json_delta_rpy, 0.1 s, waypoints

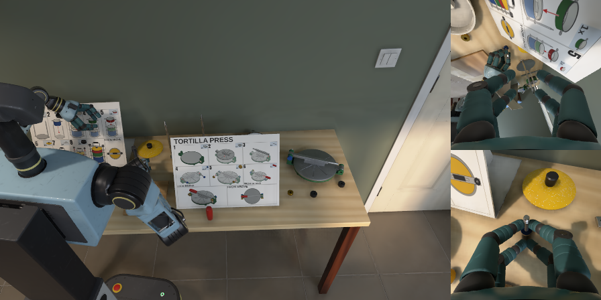R 484 -25 27, 64 30 -71, 42 -91 0, 3, tips 19 -8 131, 19 10 132, -19 7 130, -19 -5 130. L 513 135 254, 26 -63 -74, 95 3 31, 32, tips 18 24 131, 19 -24 131, -19 -24 131, -19 24 131. Base. Camera -398 -585 1080, 69 13 -71, 14 -99 -4

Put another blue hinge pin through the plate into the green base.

{"right": {"position": {"x": 0.1, "y": -0.1, "z": 14.9}, "rotation": {"roll": 0.3, "pitch": -0.1, "yaw": 0.0}, "grip": 0.00, "thumb": {"thumb_x": -0.1, "thumb_y": 9.5, "thumb_z": -3.9}, "index": {"index_x": 0.0, "index_y": -14.7, "index_z": -6.2}, "middle": {"middle_x": 0.0, "middle_y": -10.0, "middle_z": -5.0}, "ring": {"ring_x": 0.0, "ring_y": 7.4, "ring_z": -3.7}}, "left": {"position": {"x": 0.5, "y": 0.0, "z": 0.4}, "rotation": {"roll": 0.1, "pitch": 0.0, "yaw": 0.5}, "grip": 0.28, "thumb": {"thumb_x": 0.0, "thumb_y": -0.3, "thumb_z": 0.1}, "index": {"index_x": 0.0, "index_y": -0.3, "index_z": 0.0}, "middle": {"middle_x": 0.0, "middle_y": 0.7, "middle_z": -0.1}, "ring": {"ring_x": 0.0, "ring_y": -0.2, "ring_z": -0.1}}, "base": {"forward": 0.0, "left": -0.3, "turn_left": 0.0}}
